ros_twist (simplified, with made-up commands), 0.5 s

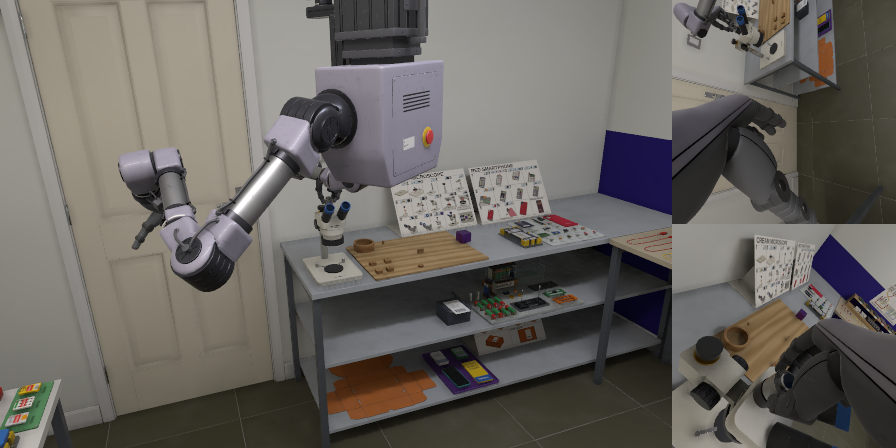R 550 -468 1092, 0 0 -100, -41 -91 0, 27, tips 15 26 124, 22 67 125, 5 69 125, -12 43 55, -28 40 50. L 451 359 1212, 34 25 -90, -12 97 23, 96, tips 15 12 123, 26 -106 124, 5 -106 125, -16 -106 122, -40 -102 103. Base. Camera -615 1000 1639, 58 -75 -33, -80 -60 -5

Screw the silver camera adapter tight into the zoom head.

right_twist: {linear: {x: 0.000, y: 0.001, z: -0.001}, angular: {x: 0.00, y: 0.00, z: 0.68}}
right_gripper: {position: 0.035}
right_thumb: {thumb_x: 0.000, thumb_y: -0.016, thumb_z: 0.000}
right_index: {index_x: 0.000, index_y: 0.013, index_z: -0.001}
right_middle: {middle_x: 0.000, middle_y: 0.013, middle_z: 0.000}
right_ring: {ring_x: 0.000, ring_y: 0.000, ring_z: 0.000}
right_little: {little_x: 0.000, little_y: 0.000, little_z: 0.000}
left_twist: {linear: {x: 0.000, y: 0.000, z: 0.000}, angular: {x: 0.00, y: 0.00, z: 0.00}}
left_gripper: {position: 0.096}
left_thumb: {thumb_x: 0.000, thumb_y: 0.000, thumb_z: 0.000}
left_index: {index_x: 0.000, index_y: 0.000, index_z: 0.000}
left_middle: {middle_x: 0.000, middle_y: 0.000, middle_z: 0.000}
left_ring: {ring_x: 0.000, ring_y: 0.000, ring_z: 0.000}
left_little: {little_x: 0.000, little_y: 0.000, little_z: 0.000}
cmd_vel: {linear: {x: 0.000, y: 0.000}, angular: {z: 0.000}}
